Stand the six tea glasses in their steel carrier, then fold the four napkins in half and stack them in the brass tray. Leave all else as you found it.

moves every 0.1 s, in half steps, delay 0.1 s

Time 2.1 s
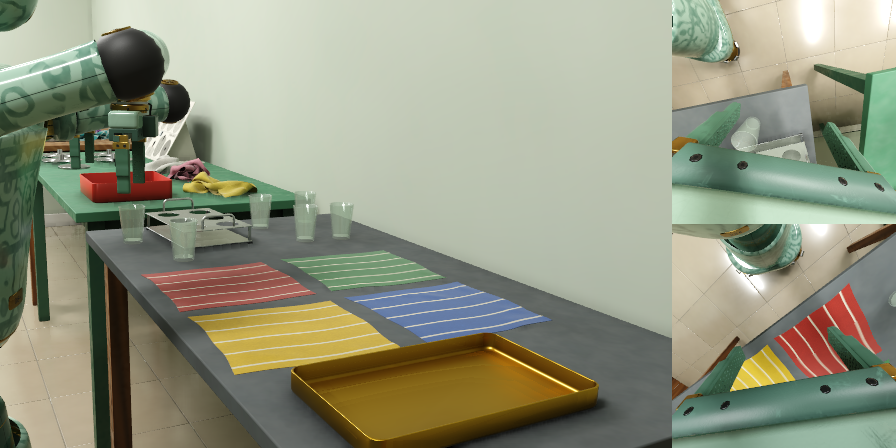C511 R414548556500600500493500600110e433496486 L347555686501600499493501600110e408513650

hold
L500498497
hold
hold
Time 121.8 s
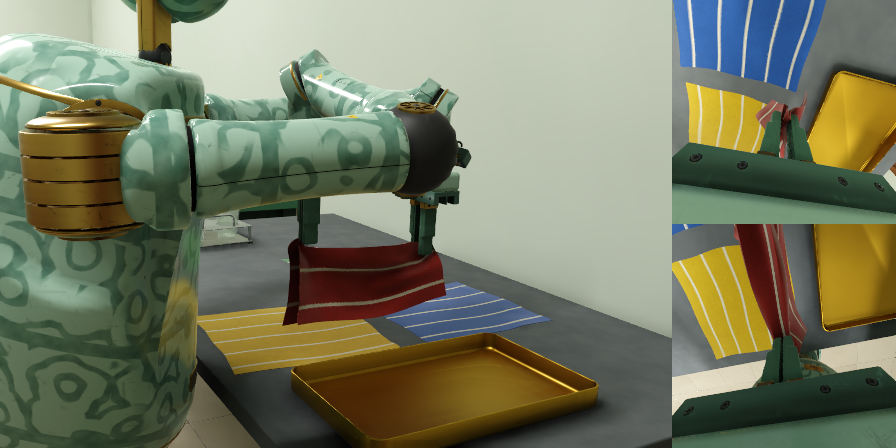C511 R494557495500600500549500413001e520516431 L536563517500600500549500413010e494515578

B513481500
B511484500
B509487500
B508489500
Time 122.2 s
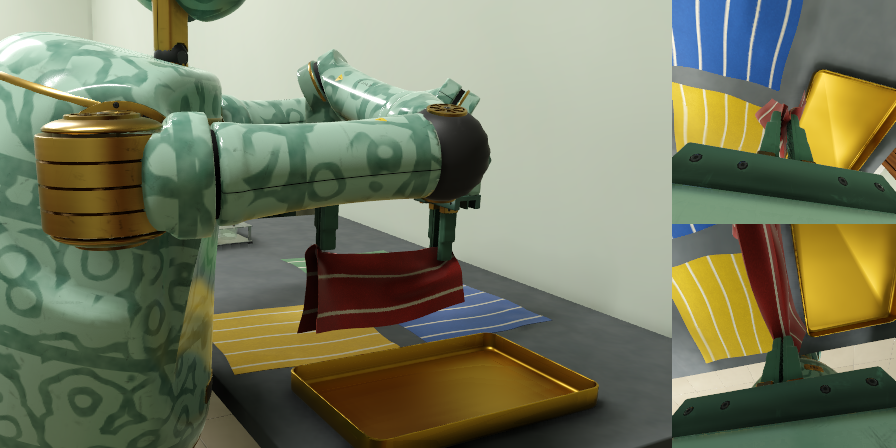C511 R499557488500600500549500413001e526516423 L541563509500600500549500413010e500515570

B505492500
B503495500
hold
hold
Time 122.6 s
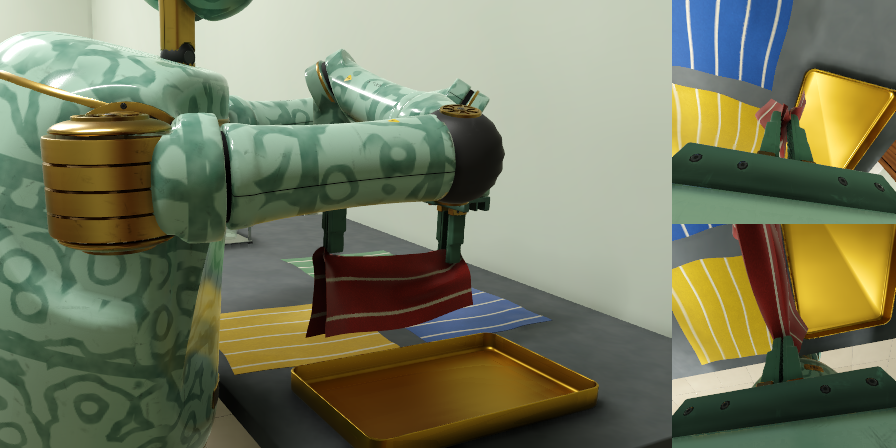C511 R501557485500600500549500413001e529516420 L543563507500600500549500413010e503515567

hold
hold
hold
hold
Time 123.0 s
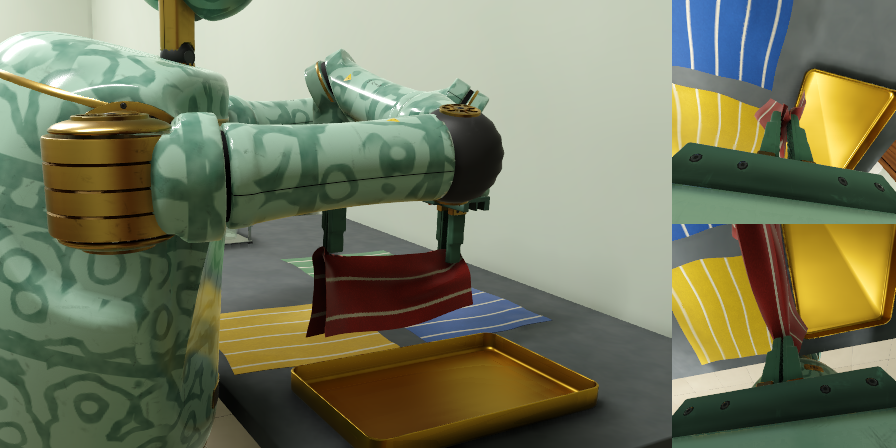C511 R501557485500600500549500413001e529516420 L543563507500600500549500413010e503515567

hold
hold
hold
hold
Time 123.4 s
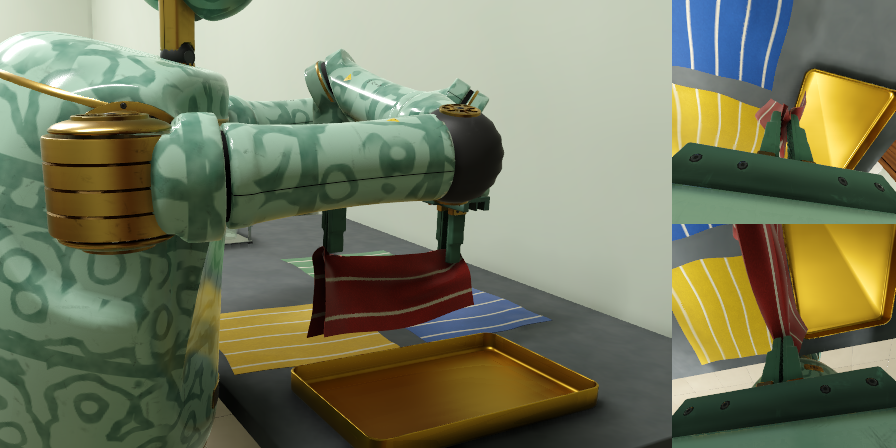C511 R501557485500600500549499413001e529516420 L543563507500600500549500413010e503515567

hold
R493506507 L494504506
R486512514 L489510511
R480522520 L485520519
R476530521501500501500 L483528520
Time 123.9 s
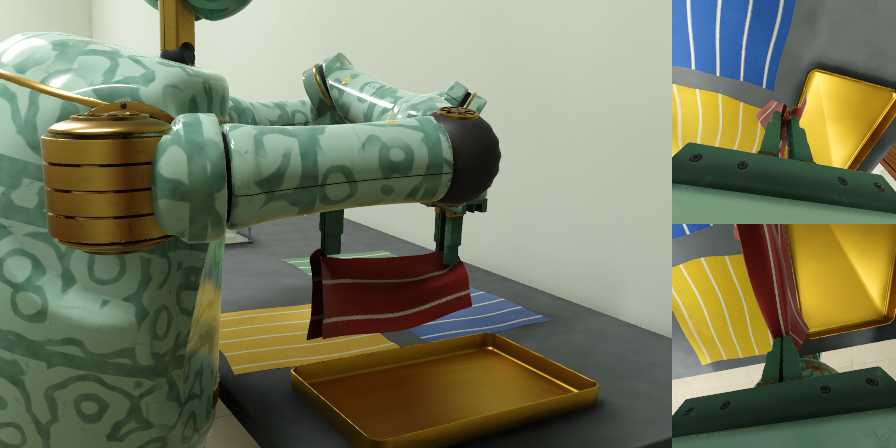C511 R500558486500600500549499413001e528517422 L542565508500600500549500413010e502516568

R480538511 L486536511
R491542497 L493540499
R506536480503500500500 L503534483503500500500
R514526466506500503500 L513524473504500501500
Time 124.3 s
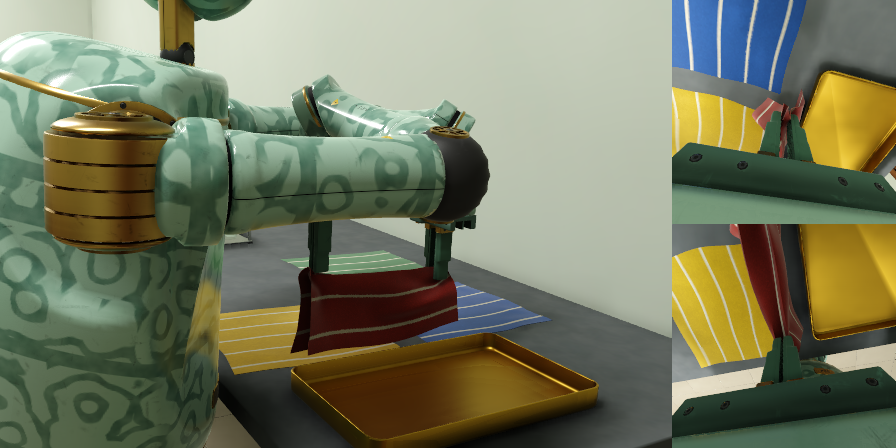C511 R497566489500600500549500413001e527522424 L540572510500600500549500413010e499520571

R518518459506500503500 L515514467506500503500
R521514459506500503500 L517508466506498503500
R524512459506500503500 L518506467506500503500
R522512457504500504500 L520506466506500503500
